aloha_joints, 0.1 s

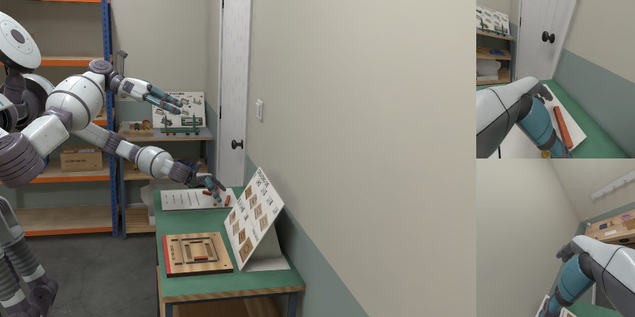R joints 104 54 -61 129 -147 102 -36, 701 -213 1436, 83 35 -43, 40 -92 2, 119, tips 21 -14 152, 30 130 154, 6 130 155. L joints 55 46 -55 91 -1 -75 148, 838 402 877, 74 -7 -67, -9 -100 1, 85, tips 21 14 152, 22 -129 153, 9 -54 93. Torso joints 523. Base. Camera 956 -1736 1729, -2 95 -30, 100 3 3
[0.961, 0.800, -0.953, 1.586, -0.012, -1.310, 2.584, 0.72, 0.021, 0.014, 0.152, 0.022, -0.129, 0.153, 0.009, -0.054, 0.093, 1.811, 0.937, -1.059, 2.258, -2.566, 1.778, -0.633, 1.00, 0.021, -0.014, 0.152, 0.030, 0.130, 0.154, 0.006, 0.130, 0.155, 0.523, 0.000, 0.000, 0.000]

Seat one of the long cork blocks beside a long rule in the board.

[0.880, 0.752, -0.823, 1.584, -0.072, -1.306, 2.511, 0.71, 0.022, 0.014, 0.152, 0.022, -0.129, 0.152, 0.009, -0.054, 0.092, 1.810, 0.937, -1.060, 2.258, -2.568, 1.778, -0.633, 1.00, 0.021, -0.014, 0.152, 0.030, 0.130, 0.154, 0.006, 0.130, 0.155, 0.524, 0.000, 0.000, 0.000]
